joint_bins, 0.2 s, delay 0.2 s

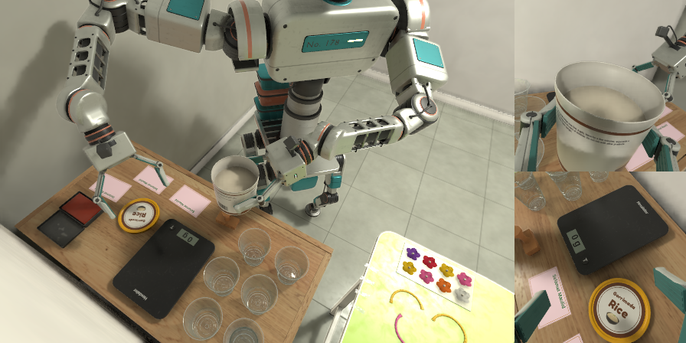R joints 60 111 -63 103 -69 57 118, 472 -633 102, 50 27 -82, 48 -88 0, 140. L joints 82 -14 -78 70 -121 28 -6, 543 -402 181, 17 -95 -27, -99 -17 0, 101. Torso joints 203. Camera 942 -460 752, -60 18 -78, 24 97 4

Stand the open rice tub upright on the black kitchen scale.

122 122 156 134 118 148 132 254 128 128 128 128 128 128 128 172 128
